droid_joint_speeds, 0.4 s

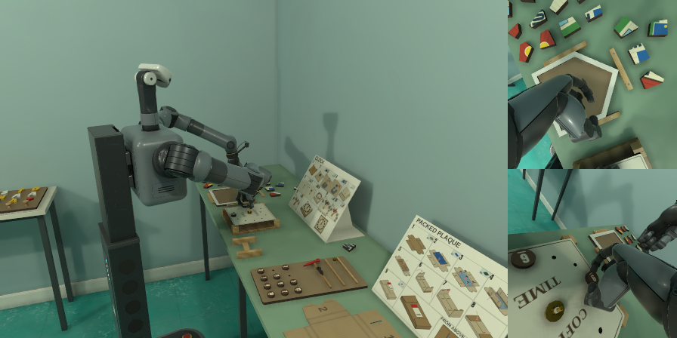R joints 63 9 -71 62 93 -52 -52, 522 176 39, 0 4 -100, -22 97 4, 9, tips 17 28 106, 25 64 108, 6 45 63, -14 43 56. L joints 71 77 -94 90 102 -53 111, 600 354 108, 8 -70 -71, -8 -71 70, 14, tips 17 -25 107, 26 -68 109, 6 -44 74, -13 -40 67. Torso joints 706. Base. Camera -291 -1381 830, 46 83 -32, 87 -49 -2

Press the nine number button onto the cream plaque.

[0.01, 0.04, 0.00, 0.07, -0.01, -0.01, 0.04, 0.88, -0.005, -0.027, 0.006, 0.002, 0.024, 0.009, 0.000, 0.000, 0.000, 0.000, 0.000, 0.000, 0.00, 0.01, 0.00, 0.02, -0.01, 0.00, 0.01, 0.85, 0.000, 0.000, 0.000, 0.000, 0.000, 0.000, 0.000, 0.000, 0.000, 0.000, 0.000, 0.000, 0.000, 0.000, 0.000, 0.000]
